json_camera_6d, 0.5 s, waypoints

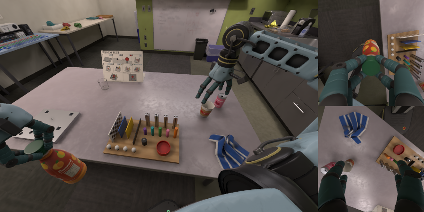R 234 -52 492, 0 71 70, -90 30 -31, 112, tips 19 -66 131, 19 66 131, -19 66 131, -19 -66 131. L -308 107 286, 0 71 70, 28 -67 68, 16, tips 19 16 130, 19 -16 130, -19 -13 130, -19 12 130. Base. Camera 1425, 0 -71 -71
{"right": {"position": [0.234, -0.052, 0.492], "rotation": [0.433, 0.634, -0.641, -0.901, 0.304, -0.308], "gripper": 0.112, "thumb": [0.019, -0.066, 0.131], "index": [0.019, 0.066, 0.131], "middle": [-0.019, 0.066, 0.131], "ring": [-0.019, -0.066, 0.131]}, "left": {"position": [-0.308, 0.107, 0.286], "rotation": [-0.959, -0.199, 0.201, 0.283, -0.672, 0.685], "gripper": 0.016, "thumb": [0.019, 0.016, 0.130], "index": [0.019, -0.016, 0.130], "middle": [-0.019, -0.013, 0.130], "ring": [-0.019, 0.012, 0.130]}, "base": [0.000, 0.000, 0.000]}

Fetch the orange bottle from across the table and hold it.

{"right": {"position": [0.234, -0.052, 0.493], "rotation": [0.434, 0.634, -0.640, -0.901, 0.305, -0.308], "gripper": 0.112, "thumb": [0.019, -0.066, 0.131], "index": [0.019, 0.066, 0.131], "middle": [-0.019, 0.066, 0.131], "ring": [-0.019, -0.066, 0.131]}, "left": {"position": [-0.308, 0.106, 0.285], "rotation": [-0.959, -0.200, 0.200, 0.283, -0.671, 0.685], "gripper": 0.000, "thumb": [0.017, -0.009, 0.117], "index": [0.023, 0.021, 0.105], "middle": [-0.014, 0.014, 0.114], "ring": [-0.014, -0.017, 0.112]}, "base": [0.006, 0.009, -0.006]}
